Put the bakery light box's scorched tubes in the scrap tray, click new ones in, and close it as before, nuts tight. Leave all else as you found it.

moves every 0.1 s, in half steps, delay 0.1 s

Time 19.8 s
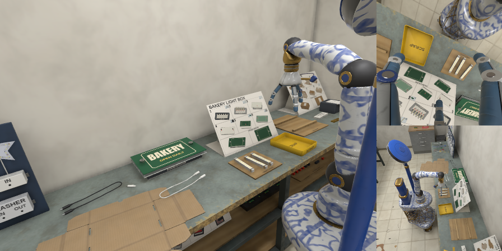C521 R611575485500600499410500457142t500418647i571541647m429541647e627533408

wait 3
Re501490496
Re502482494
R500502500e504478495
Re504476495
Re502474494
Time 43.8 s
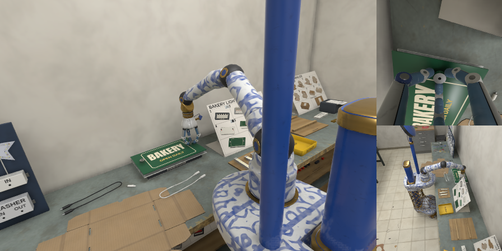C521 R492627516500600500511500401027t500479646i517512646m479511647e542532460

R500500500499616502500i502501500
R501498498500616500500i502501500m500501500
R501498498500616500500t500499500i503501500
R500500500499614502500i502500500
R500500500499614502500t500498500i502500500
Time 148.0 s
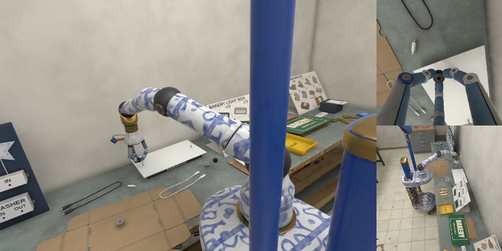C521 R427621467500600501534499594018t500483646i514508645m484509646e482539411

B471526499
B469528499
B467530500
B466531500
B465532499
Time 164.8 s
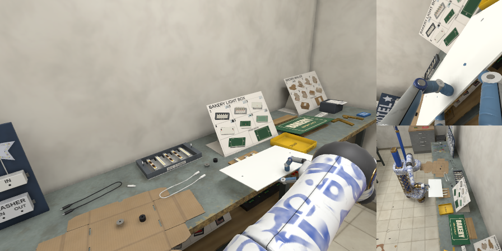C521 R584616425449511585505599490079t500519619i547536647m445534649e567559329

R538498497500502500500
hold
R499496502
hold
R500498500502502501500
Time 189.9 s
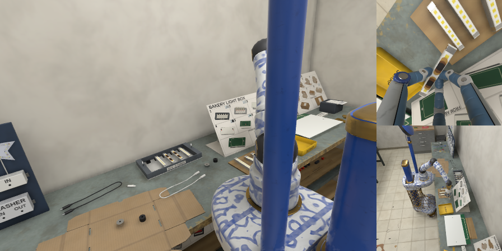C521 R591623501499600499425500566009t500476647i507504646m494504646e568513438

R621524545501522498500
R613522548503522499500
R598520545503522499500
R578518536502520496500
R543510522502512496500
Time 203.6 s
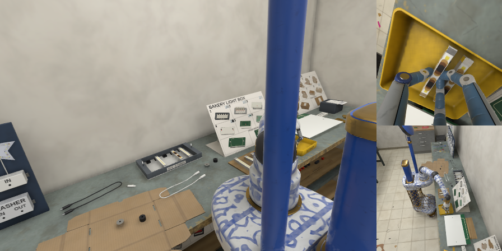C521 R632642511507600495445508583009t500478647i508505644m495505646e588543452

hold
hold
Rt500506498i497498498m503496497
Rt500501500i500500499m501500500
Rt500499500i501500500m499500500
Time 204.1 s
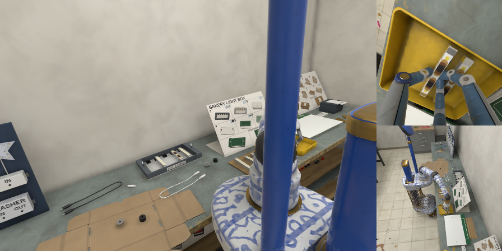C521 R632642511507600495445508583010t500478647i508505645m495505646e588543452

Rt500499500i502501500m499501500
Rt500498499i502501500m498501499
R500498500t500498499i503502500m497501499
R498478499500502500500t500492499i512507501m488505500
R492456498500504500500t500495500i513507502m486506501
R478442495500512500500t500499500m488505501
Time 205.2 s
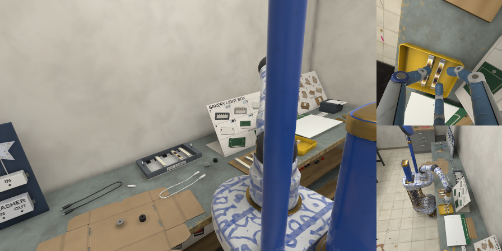C521 R615620508506600496464506593035t500474647i522513646m478513646e576525447

R379458482502528501500
R374468482502528501500
R373478483501528503500
R372484485501530503500
R371490487499530502500
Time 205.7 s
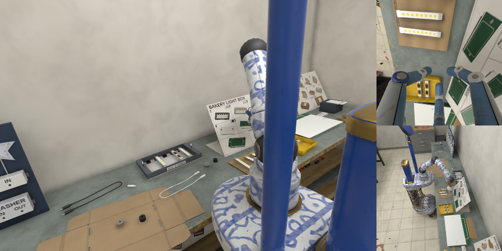C521 R582611503505600498489503599035t500474647i522513646m478513646e557510437

R370494486499530502500
R370500489501532503500
R372504490501532503500
R373506492502532501500
R370510493502534501500
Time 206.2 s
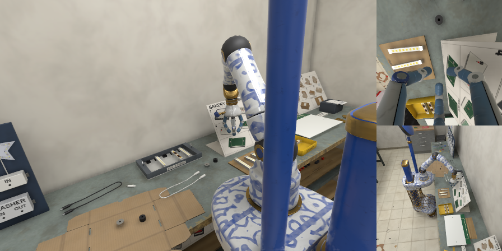C521 R546611500504600498519502598035t500474647i522513646m478513646e540507431

R372514494503534504500
R374518495503534504500
R374522499502536501500
R375526502502536501500
R376528505503536504500e431546502
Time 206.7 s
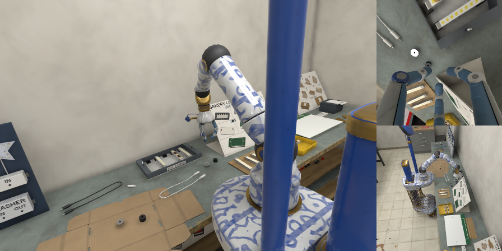C521 R511616499503600498551500586035t500474647i522513646m478513646e523512429

R378530508503538504500e433554503
R384534514503538504500
R392536516503538504500
R409534518503540504500
R433528517504538502500
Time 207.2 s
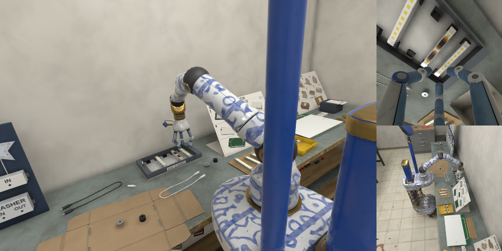C521 R479625502501600499578500563035t500474647i522513646m478513646e506528432

R463516510502524501500
R490506506501508503500
R501500503
hold
hold
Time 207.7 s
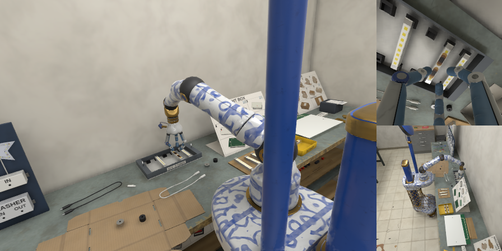C521 R472628503501600500586500551035t500474647i522513646m478513646e502536434

R500516504
R499534506502502501500
R498542504
R500538500
R502530501
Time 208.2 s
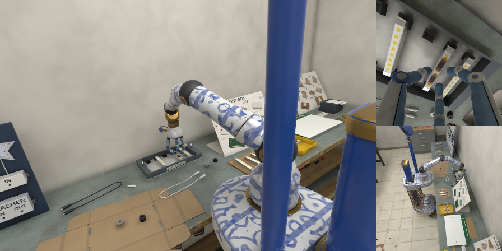C521 R472635504500600500587500550035t500474647i522513646m478513646e501539435

R502522501
R500512500
hold
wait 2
R500500500t500505500i496497500m504498500
hold
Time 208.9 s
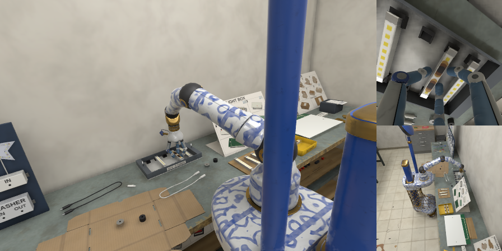C521 R472639504500600500587500550035t500474647i522513646m478513646e501542436

Rt500505500
Rt500505500i496498500m504498500
Rt500501500i496498500m503498500
Ri496498500m504498500
Rt500499499i496497500m504497500
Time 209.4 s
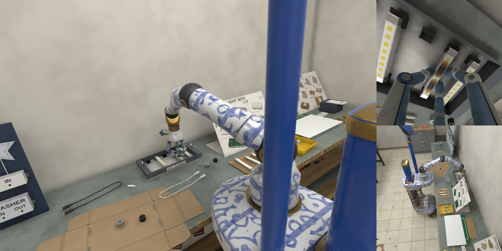C521 R472639504500600500587500550023t500480647i516510647m483510646e501542436

Ri496497500m504497500
Ri500499500m504497500
Rm505497500
Rm505496499
Rm506496499
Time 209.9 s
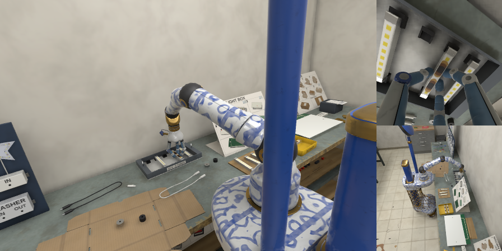C521 R472639504500600500587500550019t500478647i514508647m487508647e501542436

Rm506495499
Rm506495499
Rm506494499
Rt500504499i495497498m506495496
Rt500507498i491495496m509492493
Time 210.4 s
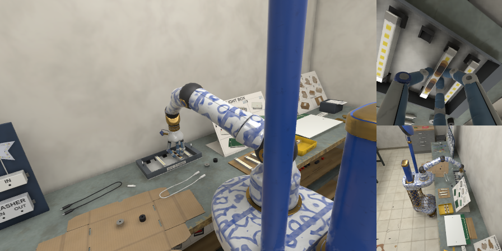C521 R472639504500600500587500550017t500478647i514508647m491507649e501542436

Rt500509497i489493494m512491491
R498496499t500509496i492494495m510491492
R498490499t500510496m509490494
R500486500i495494497m507490495
R500484500
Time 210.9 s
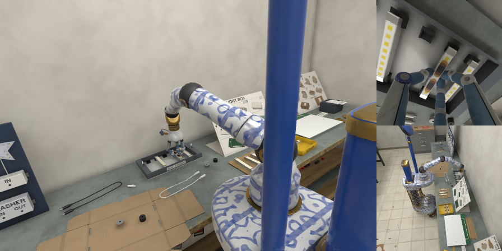C521 R472638504500600500587500550010t500479647i509506645m496506646e501541436

R503476499
R504464500500496500500
R518452496500490500500
R536442492500480500500i495494497m506490495
R558436488500474500500
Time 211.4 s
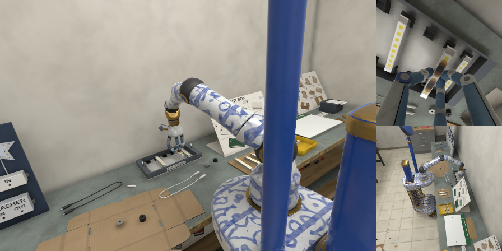C521 R473632504500600501585500552010t500479647i509506645m496506646e502536434

R585436484498472499500
R605444481498470499500i496494497m505489495
R617456480498470499500
R623470481499470497500
R628484484499468497500
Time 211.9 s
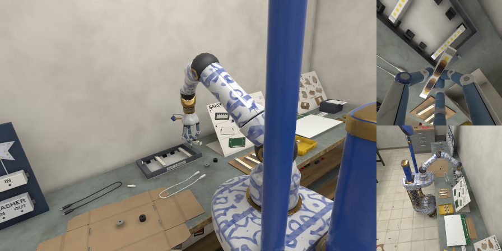C521 R497615500499600501568500574010t500478647i509505645m495505646e516515428

R630492485498468499500
R631500487498468499500
R632506490499468497500t500512495i497495498m504489496
R628510493499468497500
R629512495499468497500
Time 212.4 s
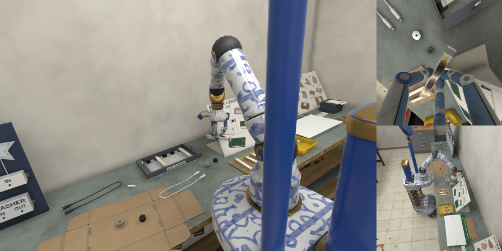C521 R533613496499600501542500591010t500478647i509505645m495505647e534506427

R631514496499468497500
R630516498498468499500
R628518502500468500500i498494497m504490495
R627520503501468498500
R628522506501466498500
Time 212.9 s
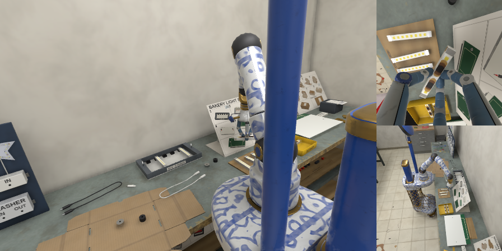C521 R568617495499600500513500599010t500478647i509505645m495505647e551506432

R627522508501466498500
R629522509501466498500
R625522511501466498500
R626524514501466498500
R623524515501466498500
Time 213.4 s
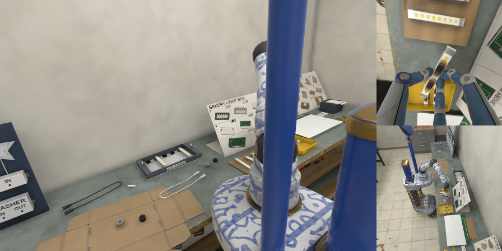C521 R603624498499600500480500598010t500478647i509505645m495505646e571514439

R618520517501466498500e569558520
R606518517501466498500
R591516516501464498500i499494498
R564512511501472498500
R529506506
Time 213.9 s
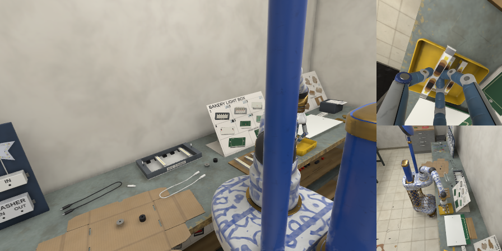C521 R634630502499600499449500586010t500478647i509505645m495505646e590530444

R504500502501498498500
hold
hold
hold
R498516499504498500500
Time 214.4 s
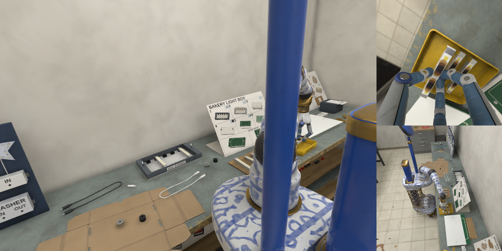C521 R638630502499600499444500583010t500478647i510505645m496505646e593533444

R497532496509498500500
R499536497
R498534499
R499530502
R500522500
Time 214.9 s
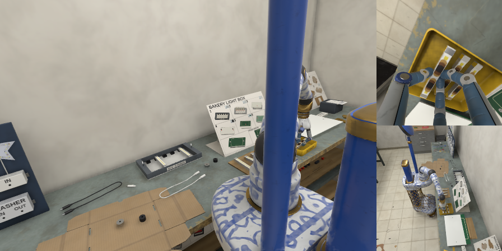C521 R637638502499600503444497583010t500478647i510505645m496505646e594534444

R500512500
R500504500
hold
hold
R500498500500498500500t500509496i499496499m503494497
